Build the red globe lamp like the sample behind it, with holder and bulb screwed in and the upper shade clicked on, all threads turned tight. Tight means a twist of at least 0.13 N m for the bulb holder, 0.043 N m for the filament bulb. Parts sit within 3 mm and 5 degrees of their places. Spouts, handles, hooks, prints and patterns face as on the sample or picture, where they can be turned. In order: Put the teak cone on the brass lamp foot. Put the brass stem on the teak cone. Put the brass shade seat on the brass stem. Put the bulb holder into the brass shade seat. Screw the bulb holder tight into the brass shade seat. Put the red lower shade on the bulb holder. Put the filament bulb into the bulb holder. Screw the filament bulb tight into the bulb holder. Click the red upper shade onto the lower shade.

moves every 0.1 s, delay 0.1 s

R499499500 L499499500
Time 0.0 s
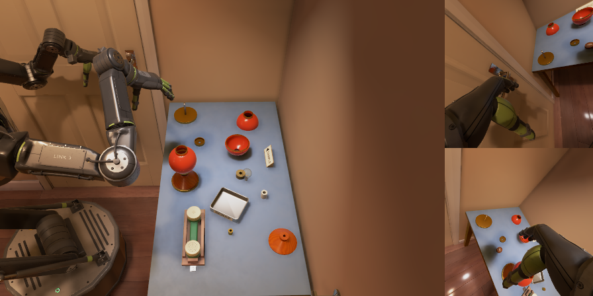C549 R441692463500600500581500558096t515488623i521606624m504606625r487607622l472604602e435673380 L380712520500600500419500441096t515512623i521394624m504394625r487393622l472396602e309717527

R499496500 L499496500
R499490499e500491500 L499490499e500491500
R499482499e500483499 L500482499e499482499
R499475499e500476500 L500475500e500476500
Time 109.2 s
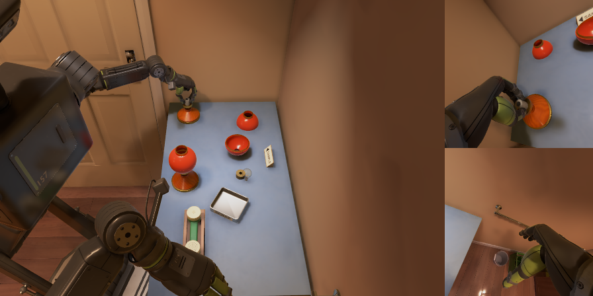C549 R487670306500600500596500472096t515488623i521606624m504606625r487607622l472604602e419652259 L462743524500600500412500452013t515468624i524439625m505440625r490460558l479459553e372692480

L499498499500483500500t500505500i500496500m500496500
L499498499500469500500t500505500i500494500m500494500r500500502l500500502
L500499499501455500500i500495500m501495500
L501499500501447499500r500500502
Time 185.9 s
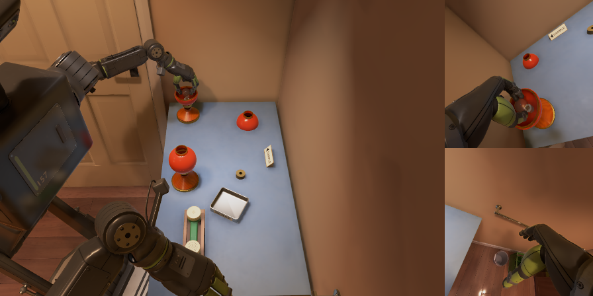C549 R487670306500600500596500472096t515488623i521606624m504606625r487607622l472604602e419652259 L462731525500600500402500483027t515475625i524433625m507431625r490459561l479460555e374688485

L499495500500481500500t500503500i500497500m500497500
L499496499500467500500t500506500i500495500m500495500
L500498499501455500500t500507500i500493500m500495500r500500502l500500502
L501498499501449499500t500505500l500501502
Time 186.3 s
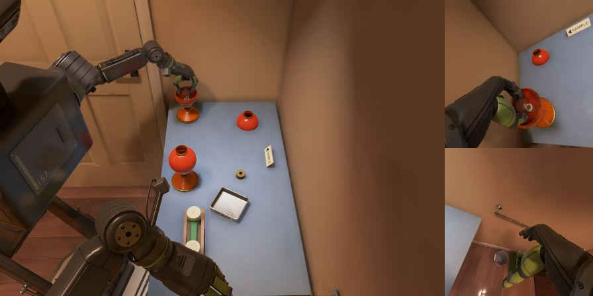C549 R487670306500600500596500472096t515488623i521606624m504606625r487607622l472604602e419652259 L462731525500600499411499455033t515477625i524430625m507429625r490459561l479460555e373692481

L501498500501447499500t500502500m500498500l500501503
L501500500501445500500r500500502
L500502500501446500500r500500502
L500502499501452500500l501500501
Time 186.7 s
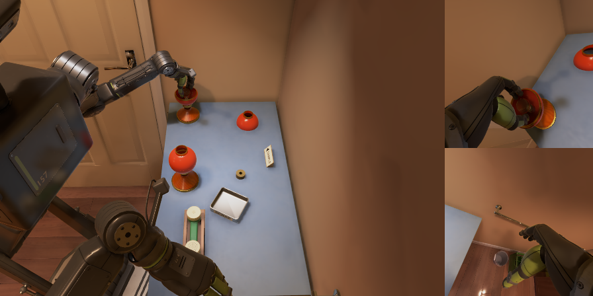C549 R487670306500600500596500472096t515488623i521606624m504606625r487607622l472604602e419652259 L462731525500600499469499405042t515482625i524425625m507425625r490459563l478461558e386704472

L500502499500460500500r500500502
L500501500500475501500r500501501
Lr500501501
hold
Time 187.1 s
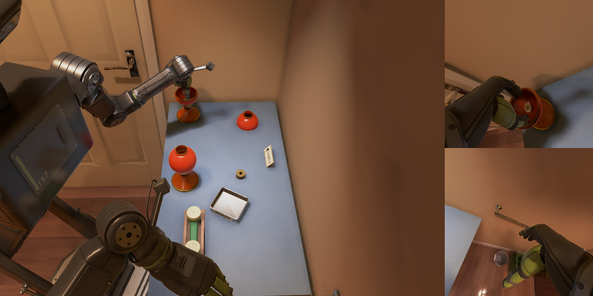C549 R488670306500600500596500472096t515488623i521606624m504606625r487607622l472604602e419652259 L462732525500600500526500403042t515482625i524425625m507425625r490459566l479461559e403709468

hold
Lt500494500i500505500m500505500
L499499499500506500500t500487500i500512500m500512500
L499499499500514500500i500512500
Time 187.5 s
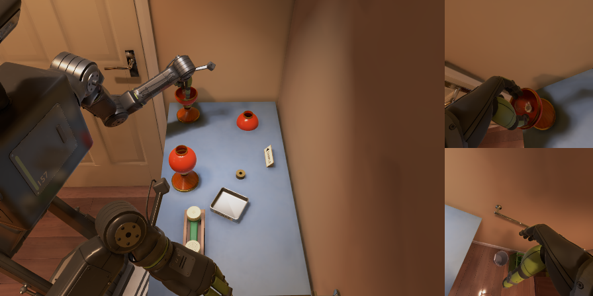C549 R487670306500600500596500472096t515488623i521606624m504606625r487607622l472604602e419652259 L462732525500600500527500404040t515481625i524425625m507426625r490460566l479461559e403709469

L498499499500527500500t500495499i499501500m500501500
L498500499499540500500t501490497i499500499m499502498r500500498l500500498
L498501498499546500500t501484495i499503498m499505497r500500497
L499500499500546500500i499506498l501500497
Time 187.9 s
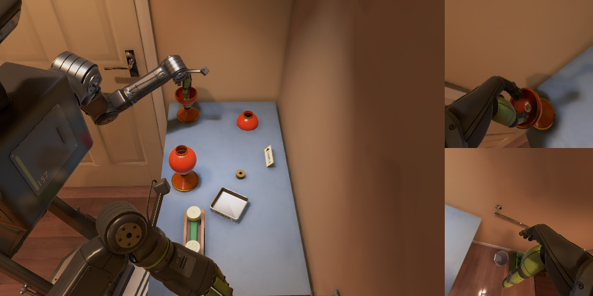C549 R487670306500600500596500472096t515488623i521606624m504606625r487607622l472604602e419652259 L462732525499600499488499401030t516476625i524431626m507430626r490460566l479461559e392707470

L499500500499546500500t500484496i499509498m500509497r500500497
L499501500499547500500r500500497l501499497
L499501500499546500500
L498501500499544500500r500500497l500500498
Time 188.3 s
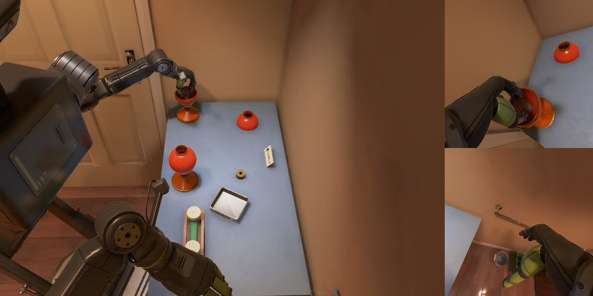C549 R487670306500600500596500472096t515488623i521606624m504606625r487607622l472604602e419652259 L462732525499600500427499431028t516474624i524432625m506430625r490460562l479461556e377698476

L498502500499541499500t500484496i499507499r500500497l500500498
L499501500500529499500
hold
Li499507498r500499498l500499499
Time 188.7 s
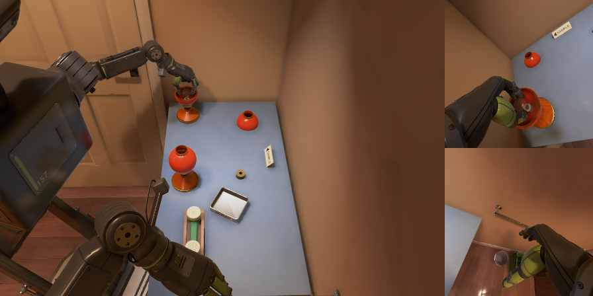C549 R487670306500600500596500472096t515488623i521606624m504606625r487607622l472604602e419652259 L462732525500600500402500481028t515474624i524432625m506430625r490460559l479460553e373687485

hold
Lt500486496m500508498e503505497
L500499500t500493498i500503499m500503499r500500501
L500497500499498500500t500501500i500499500m500499500r500501501l500501501
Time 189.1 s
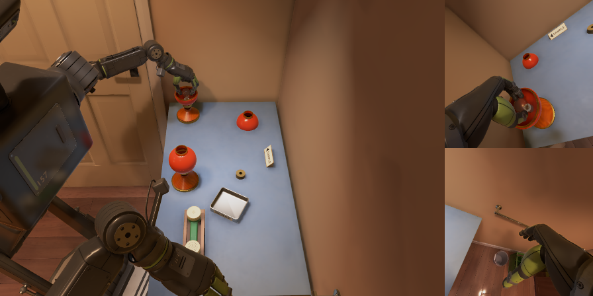C549 R487670306500600500596500472096t515488623i521606624m504606625r487607622l472604602e419652259 L462732525500600500401500483028t515475624i524432625m506431625r491459557l479459552e373688485

L500495500500492500500t500502500i500497500m500497500
L500493500500484500500t500504500i500495500m500495500
L499495499500471500500t500506500i500493500m500494500r500500502l500500502
L499497498501458500500i500495500m500497500r500500503l500501504
